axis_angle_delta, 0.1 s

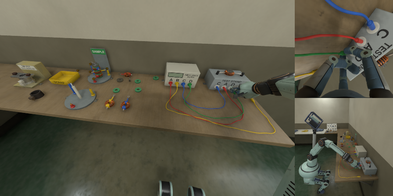R 665 -265 854, 67 2 -75, 75 3 67, 18, tips 0 28 103, 10 2 142, -12 3 143. Base. Camera 100 223 1279, 70 11 -70, 15 -99 0

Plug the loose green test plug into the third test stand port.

position: 0.6 0.0 0.0; gripper: 0.3; index: -1.4 -0.2 -0.8; middle: 1.5 -0.2 -0.8
base: 0.0 0.0 0.0
